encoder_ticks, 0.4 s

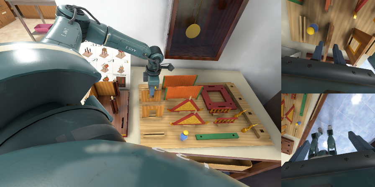R joints 125 44 -98 110 -60 97 -114, 382 -166 455, 0 0 -100, 0 -100 0, 110. L joints 89 64 -118 95 -93 62 -8, 435 377 117, 0 0 -100, -64 -77 0, 28. Torso joints 464. Base. Head 49 49. Camera 81 59 629, 44 50 -75, 75 -66 0
3476,2547,932,3295,1361,3155,749,110,3064,2777,708,3133,987,2751,1962,28,464,0,0,2048,2603,2601

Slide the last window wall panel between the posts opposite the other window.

3476,2547,932,3294,1361,3155,749,110,3035,2762,704,3113,978,2721,1964,0,464,0,0,2048,2602,2601
